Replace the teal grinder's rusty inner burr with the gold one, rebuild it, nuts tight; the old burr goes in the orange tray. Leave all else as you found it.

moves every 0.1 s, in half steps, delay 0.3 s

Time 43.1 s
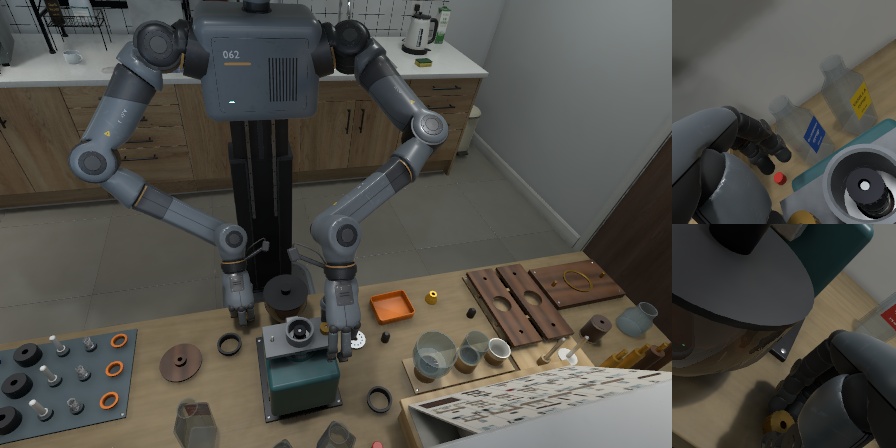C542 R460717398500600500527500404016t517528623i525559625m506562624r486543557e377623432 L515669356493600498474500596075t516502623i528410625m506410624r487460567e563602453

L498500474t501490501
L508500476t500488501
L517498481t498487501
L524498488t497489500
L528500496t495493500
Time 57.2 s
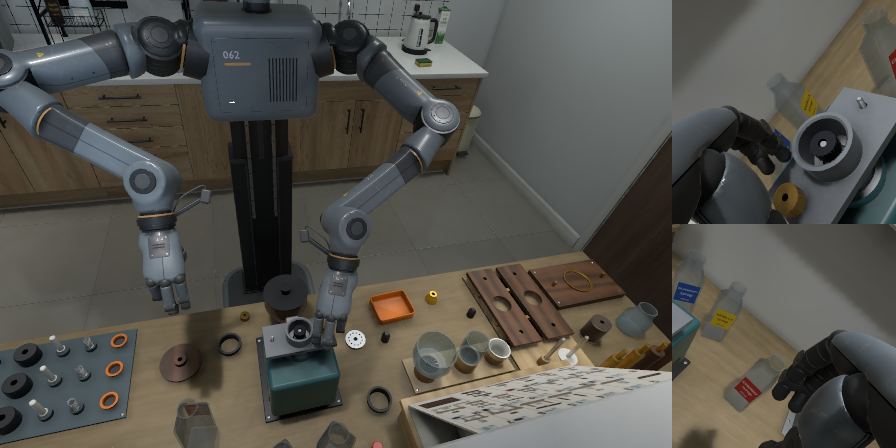C542 R441648362500600500527500404036t517520624i526573625m506573624r487540566e354577425 L512668363500600500513500599067t517495623i527412625m506412624r487460567e570596456

Lt500495500i500505500m500505500
Lt500496500i500505500m500505500
Lt500496500i500505500m500505500
Lt499497500i500505500m500505500
Lt499496500i500505500m500504500
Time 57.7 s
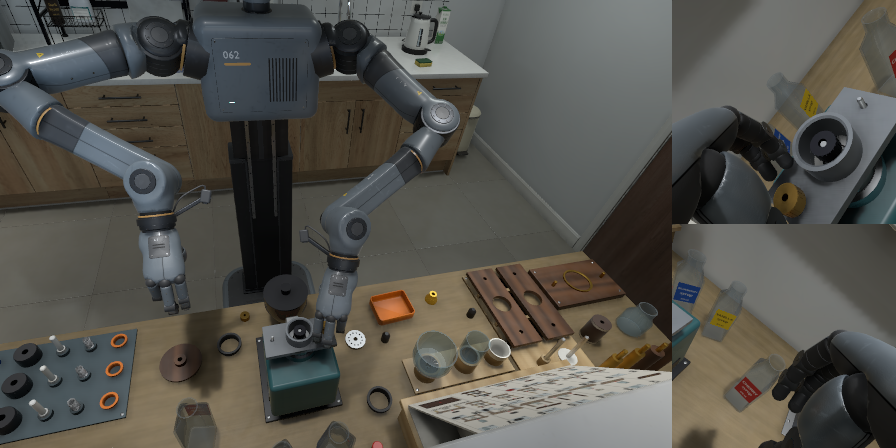C542 R441648362500600500527500404036t517520624i526573625m506573624r487540566e354577425 L512668363500600500513500599050t517486623i527420625m506420624r487460567e570596456

Li500505500m500504500
Lt500496500i500505500m500504500
Lt500497500i500505500m500504500
Lt500496500i500505500m500504500
Lt500496500i500505500m500504500
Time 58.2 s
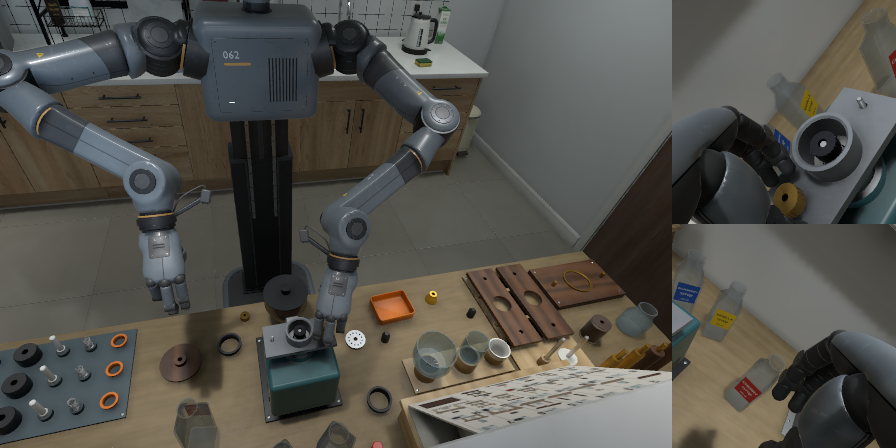C542 R441648362500600500527500404036t517520624i526573625m506573624r487540566e354577425 L512668363500600500513500599038t516481623i526427625m506427624r487460567e570596456

Lt500496500i500505500m500504500
Lt500496500i500505500m500504500
Lt500496500i500505500m500504500
Lt500496500i500505500m500504500
Lt500496500i500501500m500504500
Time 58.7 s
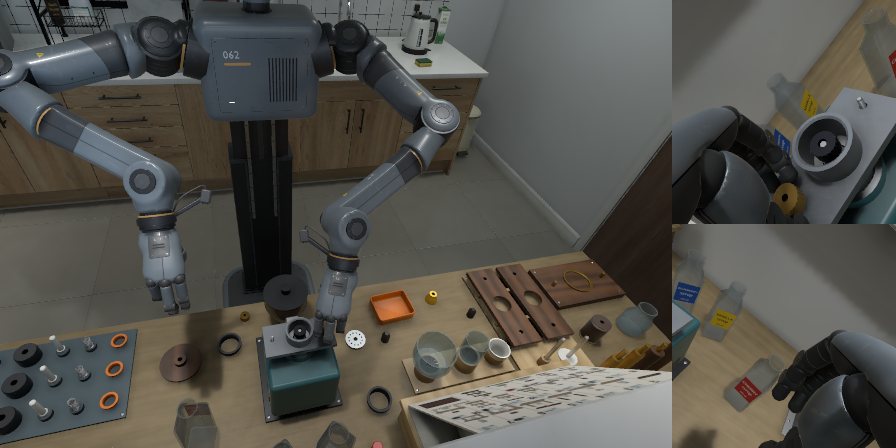C542 R440648362500600500527500404036t517520624i526573625m506573624r487540566e354577425 L512668363500600500513500599025t517476623i525435625m506433624r487460567e570596456

Lt500501500m500502500
Lt501496499i500504499m500501499
Lt501491498i499507498m500503498r500500497
hold
Lm500504499r500500497
Lt501492498r500500497
Lt501491498r500500497
